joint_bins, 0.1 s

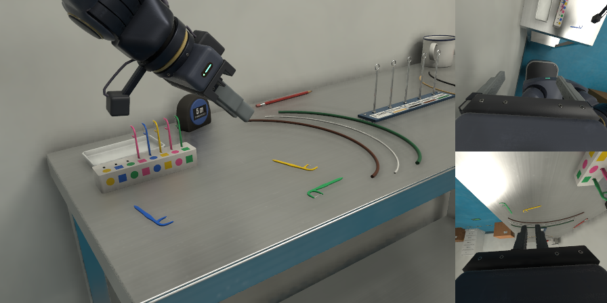R joints -8 47 15 89 -94 40 -89, 657 -90 915, 70 -10 -71, 14 99 0, 16. L joints 41 -27 47 99 -1 92 3, 288 194 1176, 17 0 -99, 0 -100 0, 110. Torso joints 465. Camera 289 -514 1089, 58 72 -39, 76 -65 -6

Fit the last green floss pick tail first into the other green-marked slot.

139 132 132 117 132 123 112 37 128 128 128 128 128 128 128 255 128
